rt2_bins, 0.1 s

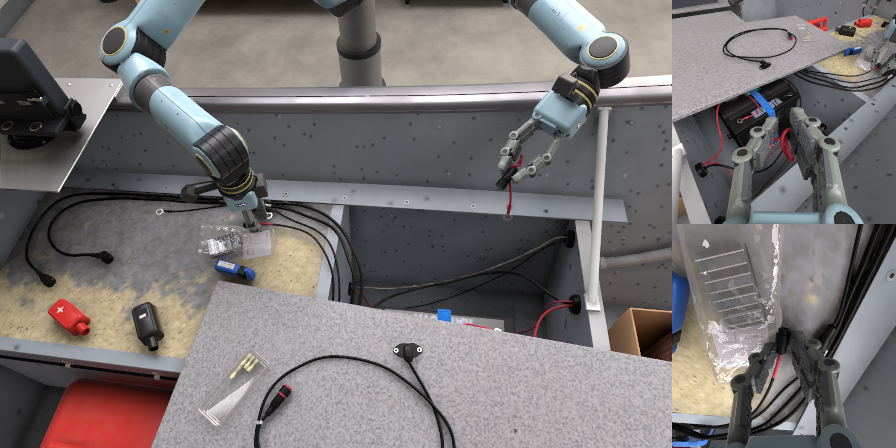R 346 -531 11, -6 4 -100, -88 47 7, 19. L 649 -170 151, 7 -89 -46, -100 -8 0, 14. Camera 928 -654 792, -50 26 -83, 59 80 -11

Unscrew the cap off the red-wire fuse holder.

0 130 127 136 129 128 125 192 128 128 128 128 128 128 255
